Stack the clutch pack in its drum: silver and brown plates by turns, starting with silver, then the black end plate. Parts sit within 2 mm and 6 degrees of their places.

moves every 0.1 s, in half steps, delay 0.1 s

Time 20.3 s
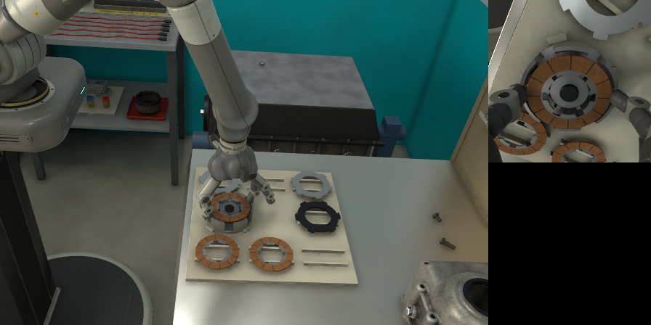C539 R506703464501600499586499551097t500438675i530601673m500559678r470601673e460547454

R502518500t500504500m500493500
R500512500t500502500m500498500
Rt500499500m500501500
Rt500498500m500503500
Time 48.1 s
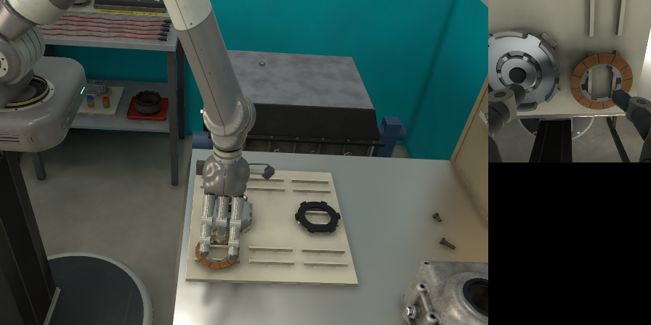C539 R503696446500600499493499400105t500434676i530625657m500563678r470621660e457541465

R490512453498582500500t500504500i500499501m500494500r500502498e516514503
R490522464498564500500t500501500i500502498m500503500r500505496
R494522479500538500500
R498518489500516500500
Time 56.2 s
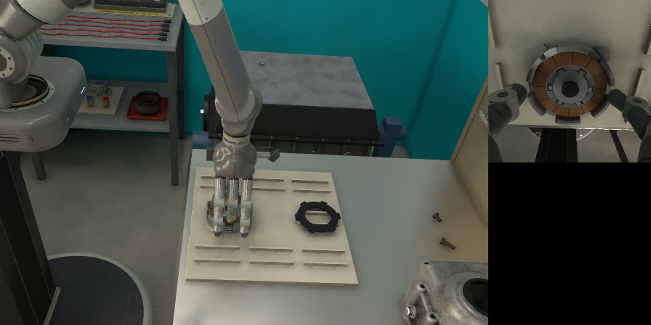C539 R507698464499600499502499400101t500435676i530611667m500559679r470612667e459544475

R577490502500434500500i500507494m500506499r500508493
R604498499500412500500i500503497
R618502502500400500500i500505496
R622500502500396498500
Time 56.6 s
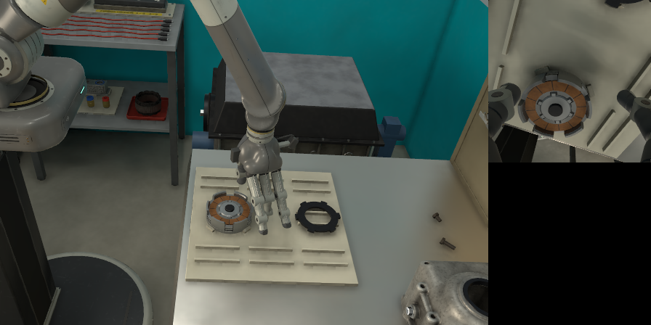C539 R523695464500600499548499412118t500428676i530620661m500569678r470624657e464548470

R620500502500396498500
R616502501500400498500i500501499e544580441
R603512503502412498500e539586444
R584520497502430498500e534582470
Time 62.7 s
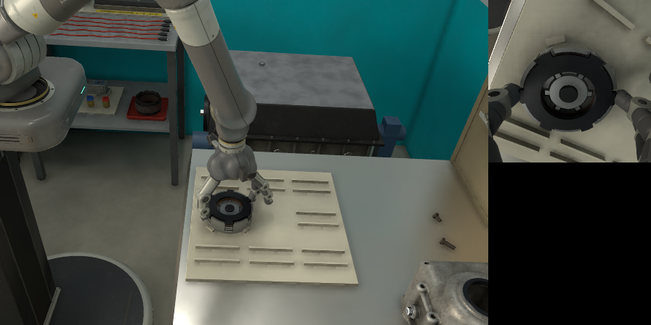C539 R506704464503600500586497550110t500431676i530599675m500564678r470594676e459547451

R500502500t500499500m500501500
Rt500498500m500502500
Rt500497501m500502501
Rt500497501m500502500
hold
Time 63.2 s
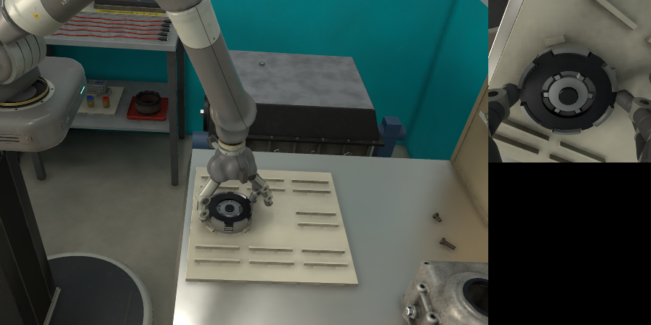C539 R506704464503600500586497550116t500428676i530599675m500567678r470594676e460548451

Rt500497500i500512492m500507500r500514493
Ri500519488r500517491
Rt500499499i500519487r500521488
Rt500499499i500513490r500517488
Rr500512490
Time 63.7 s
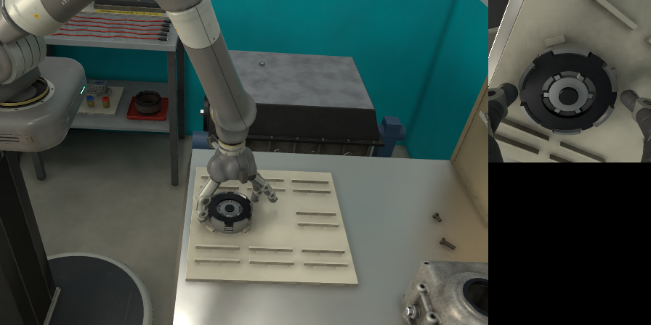C539 R506704464503600500586497550126t500425676i530617664m500574678r470611668e460548451

Rt500499500
Ri500505496
R500494500r500505496
R500488500i500505496
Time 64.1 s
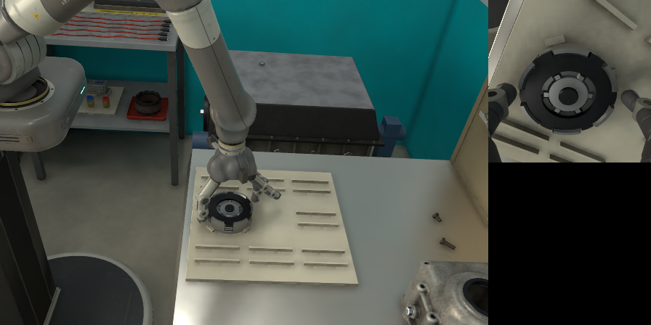C539 R506704464503600500586497550127t500424676i530618663m500574678r470618663e460548451

R500474500i500505496
R500460500r500504496
R503444507
R505432517
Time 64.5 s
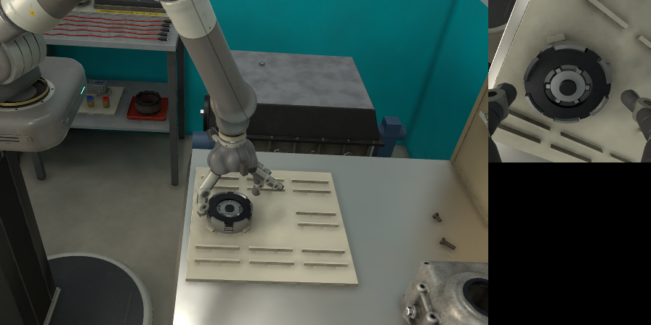C539 R506697465503600500586497550127t500424676i530624658m500574678r470622659e457544451

R512428535500500500500r500504496
R521426553
R528426568
R530428579
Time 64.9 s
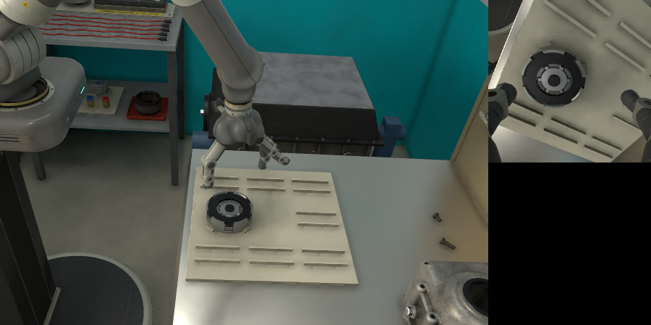C539 R510681474504600500586497550127t500424676i530625657m500574678r470621660e449536454

R528438577
R526448566
R519464548
R511478528
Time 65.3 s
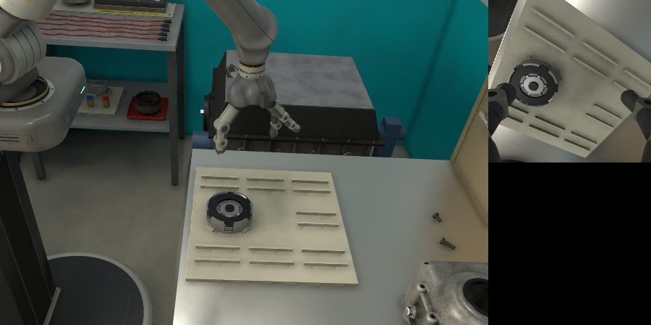C539 R515669488503600500586497550127t500424676i530625657m500574678r470621660e446532462

R506490513
hold
hold
hold
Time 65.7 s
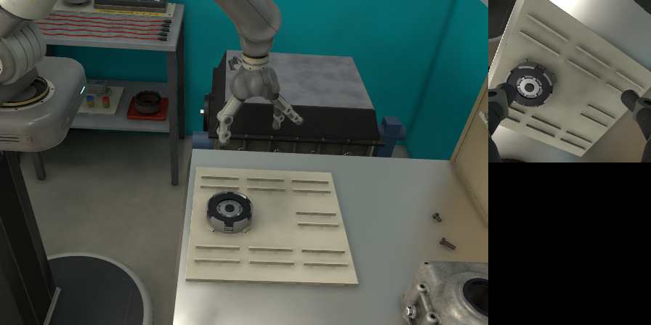C539 R517666492503600500586497550127t500424676i530625657m500574678r470621660e446532463

hold
hold
hold
hold
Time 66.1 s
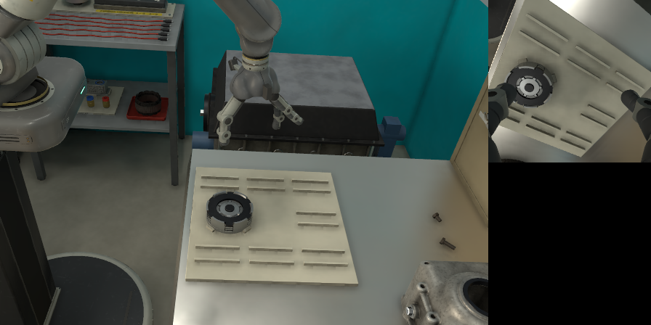C539 R517666492503600500586497550127t500424676i530625657m500574678r470621660e446532463

hold
hold
hold
hold
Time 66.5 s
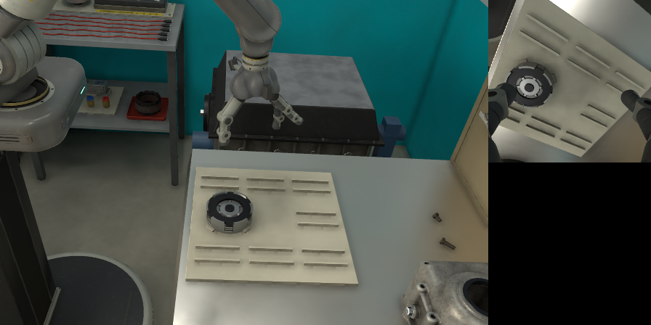C539 R517666492503600500586497550127t500424676i530625657m500574678r470621660e446532463

done
